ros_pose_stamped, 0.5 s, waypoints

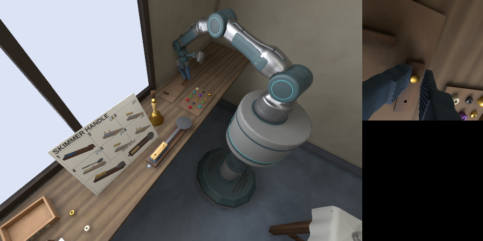R 625 -136 37, -36 -6 -93, -92 -15 37, 18. Base. Camera 53 698 863, 35 -48 -81, -76 -64 5
pose: {position: {x: 0.6247, y: -0.1363, z: 0.0372}, orientation: {x: 0.749, y: -0.635, z: -0.121, w: 0.142}}
gripper: {position: 0.0184}
base: {forward: 0.0000, left: 0.0000, turn_left: 0.000}

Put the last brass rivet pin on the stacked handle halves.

pose: {position: {x: 0.6281, y: -0.1367, z: 0.0237}, orientation: {x: 0.749, y: -0.636, z: -0.120, w: 0.142}}
base: {forward: 0.0000, left: 0.0001, turn_left: 0.000}
